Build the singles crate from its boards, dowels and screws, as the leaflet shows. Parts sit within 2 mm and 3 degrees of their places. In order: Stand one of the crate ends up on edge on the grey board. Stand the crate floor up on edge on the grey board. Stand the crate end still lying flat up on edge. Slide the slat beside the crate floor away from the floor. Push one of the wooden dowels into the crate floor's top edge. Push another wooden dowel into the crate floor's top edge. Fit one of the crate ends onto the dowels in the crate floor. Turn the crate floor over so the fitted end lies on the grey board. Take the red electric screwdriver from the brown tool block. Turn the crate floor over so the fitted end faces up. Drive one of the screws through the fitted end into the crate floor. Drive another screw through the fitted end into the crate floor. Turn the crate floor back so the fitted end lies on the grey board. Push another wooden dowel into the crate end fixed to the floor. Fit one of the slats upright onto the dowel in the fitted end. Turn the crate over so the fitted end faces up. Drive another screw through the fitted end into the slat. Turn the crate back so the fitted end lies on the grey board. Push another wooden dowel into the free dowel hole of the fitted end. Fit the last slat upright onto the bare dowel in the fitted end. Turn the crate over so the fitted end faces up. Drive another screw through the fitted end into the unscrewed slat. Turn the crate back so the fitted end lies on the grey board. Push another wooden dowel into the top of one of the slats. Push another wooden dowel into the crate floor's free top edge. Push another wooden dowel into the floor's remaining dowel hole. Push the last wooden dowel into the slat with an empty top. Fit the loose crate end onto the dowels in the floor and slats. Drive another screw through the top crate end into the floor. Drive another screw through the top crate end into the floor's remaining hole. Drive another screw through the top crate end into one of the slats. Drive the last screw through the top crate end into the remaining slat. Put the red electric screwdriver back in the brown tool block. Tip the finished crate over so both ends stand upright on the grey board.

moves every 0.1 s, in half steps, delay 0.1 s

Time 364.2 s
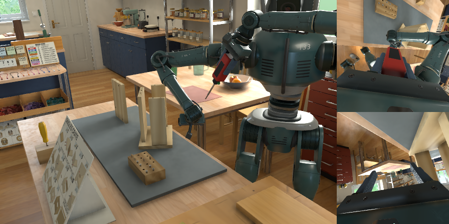C522 R517654593499558582400497501092e487576599 L546573536458585533465452580042e631530475

B498497489
B494491472
B489485454
B486481443
B485480440
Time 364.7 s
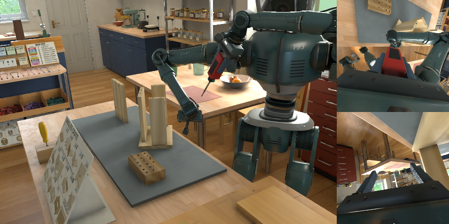C522 R517654607507558581401497510092e488576612 L541573547462585537473452583042e622530477

B487482445
B490487457
B494493475
B497496487
B498493483
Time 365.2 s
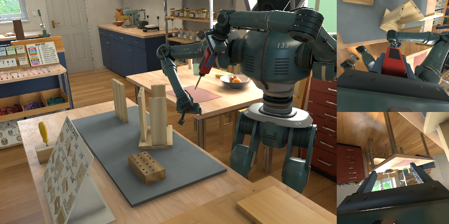C522 R521655630519558579403497526092e493576642 L534573568468585542486452587042e601530487

B496487465
B493481449
B491478440
B491478441
B492481450
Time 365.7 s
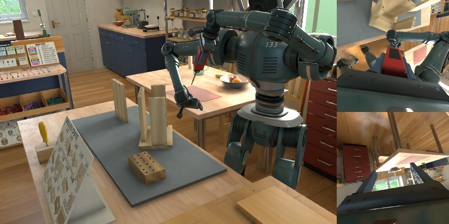C522 R525654651531558575409497540092e498576665 L529573587475585546500452588042e585530495

B495487466
B498494484
B499495487
B499490474
B498483456
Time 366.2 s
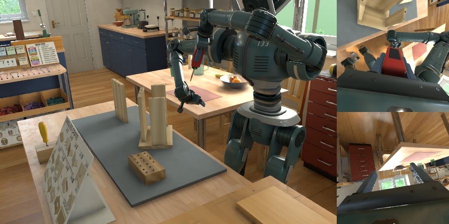C522 R530654664539558572413497550092e506576683 L527573599480585549509452587042e572530505

B497478443
B496476439
B497478444
B498483457
B499491476
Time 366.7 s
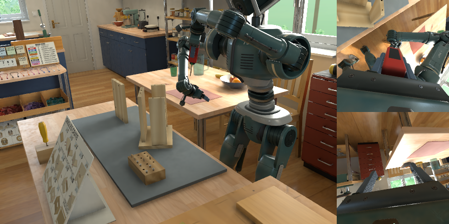C522 R541655688552558563425497566092e520576709 L525573625490585552526452584042e551530522

B499495488
B501493482
B502486465
B502479449
B502475441
